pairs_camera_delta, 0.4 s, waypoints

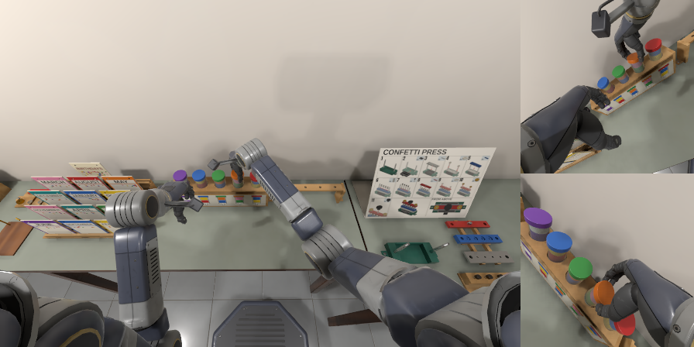R -85 0 765, -4 64 77, -34 -73 59, 42, tips 15 17 124, 24 75 125, 6 74 125, -10 43 56, -22 42 51. L -222 103 613, 0 62 79, 2 79 -62, 65, tips 15 -6 125, 24 -87 126, 7 -87 125, -10 -40 66, -22 -40 59. Base. Head 0 52. Camera 1589, 0 -61 -79

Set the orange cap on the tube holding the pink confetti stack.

R: position x=+1 y=+0 z=+0 rotation rx=-0.1 ry=+0.2 rz=-0.2 grip=+4 thumb thumb_x=+0 thumb_y=-3 thumb_z=+0 index index_x=+0 index_y=+3 index_z=+0 middle middle_x=+0 middle_y=+3 middle_z=+0 ring ring_x=+0 ring_y=+0 ring_z=+0 little little_x=+1 little_y=-1 little_z=+1 | L: position x=+0 y=-1 z=+0 grip=+1 thumb thumb_x=+0 thumb_y=+0 thumb_z=+0 middle middle_x=+0 middle_y=+0 middle_z=+0 ring ring_x=+0 ring_y=+0 ring_z=+0 little little_x=+0 little_y=+0 little_z=-1 | base forward=+0 left=+0 turn_left=+0.0 | head pan=-0.1 tilt=-0.1
